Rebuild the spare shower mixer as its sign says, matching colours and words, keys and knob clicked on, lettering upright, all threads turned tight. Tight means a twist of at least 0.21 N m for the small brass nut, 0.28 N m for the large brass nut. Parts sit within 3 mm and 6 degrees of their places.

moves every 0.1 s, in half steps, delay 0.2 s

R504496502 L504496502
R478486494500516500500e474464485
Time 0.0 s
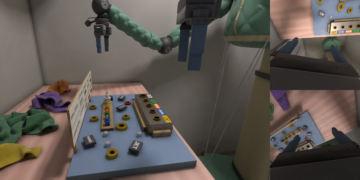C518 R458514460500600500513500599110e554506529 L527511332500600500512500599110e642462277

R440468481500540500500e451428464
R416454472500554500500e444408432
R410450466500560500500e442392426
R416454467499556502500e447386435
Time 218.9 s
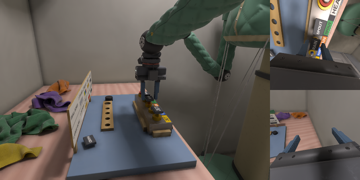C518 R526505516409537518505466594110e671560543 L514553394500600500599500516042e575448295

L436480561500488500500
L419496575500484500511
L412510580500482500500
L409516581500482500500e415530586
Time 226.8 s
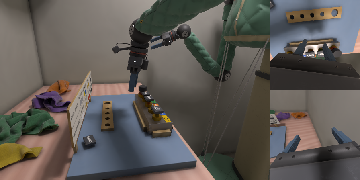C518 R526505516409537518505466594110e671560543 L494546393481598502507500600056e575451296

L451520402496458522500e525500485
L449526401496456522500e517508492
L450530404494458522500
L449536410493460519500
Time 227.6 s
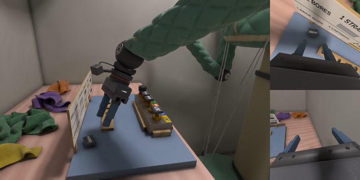C518 R526505516409537518505466594110e671559543 L472562352460589478450500587056e582454293

L497504496
L502496501
hold
hold
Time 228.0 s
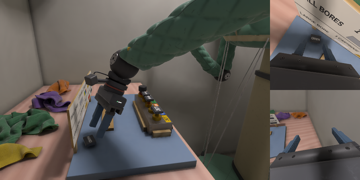C518 R526505516409537518505466594110e671559543 L470564350460588476449500586056e581456294

hold
L495502497500504500500
L487510494500506500500e488502507
L486520491e483508512
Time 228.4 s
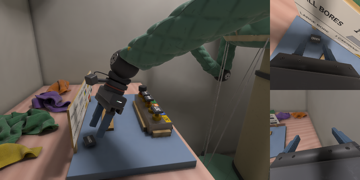C518 R526505516409537518505466594110e671559543 L470564350460588477450500587056e580456294

L486528493e482516516
L489528495
L491520496499500502479
L497508496
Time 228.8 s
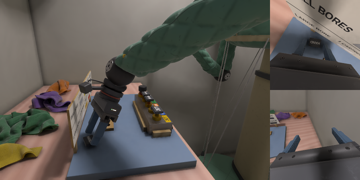C518 R526505516409537518505466594110e671560543 L466571348459589477452500588056e577458296

hold
L502496501
L501496503
hold
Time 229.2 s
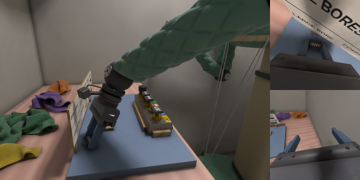C518 R526505516409537518505466594110e671560543 L466572347459588477452500588040e577459297

L503494504500500500494
L514486507500504500500
L531476510500516500500
L543468516500548500500
L553464523500578500500
